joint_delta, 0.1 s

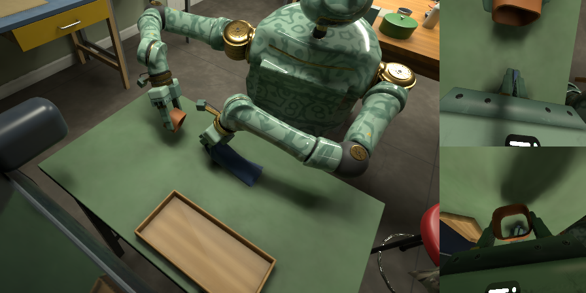R joints 81 93 -59 130 -96 82 93, 423 -315 914, 21 42 -88, -95 -10 -28, 65. L joints 95 -6 -80 87 -120 83 -34, 421 -208 880, -10 -50 -86, -98 19 0, 4. Torso joints 188. Base. Camera 920 29 1505, -61 -23 -76, -42 90 7

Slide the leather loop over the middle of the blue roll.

R496454512514491565731480 L500500500500500500500496 B500500500
